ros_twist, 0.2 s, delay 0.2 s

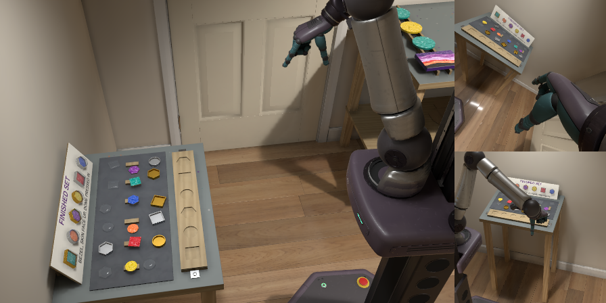R 206 -390 1148, 0 0 -100, 100 0 0, 72, tips 15 -12 123, 16 105 124, 6 44 74, -10 40 67, -21 39 60. Base. Camera 502 739 1917, -4 -71 -70, -100 7 -1

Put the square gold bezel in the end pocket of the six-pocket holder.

twist: {linear: {x: 0.000, y: -0.002, z: -0.001}, angular: {x: 0.00, y: 0.00, z: 0.00}}
gripper: {position: 0.072}
thumb: {thumb_x: 0.000, thumb_y: 0.000, thumb_z: 0.000}
index: {index_x: 0.000, index_y: 0.000, index_z: 0.000}
middle: {middle_x: 0.000, middle_y: 0.000, middle_z: 0.000}
ring: {ring_x: 0.000, ring_y: 0.000, ring_z: 0.000}
little: {little_x: 0.000, little_y: 0.000, little_z: 0.000}
cmd_vel: {linear: {x: 0.116, y: -0.236}, angular: {z: 0.11}}
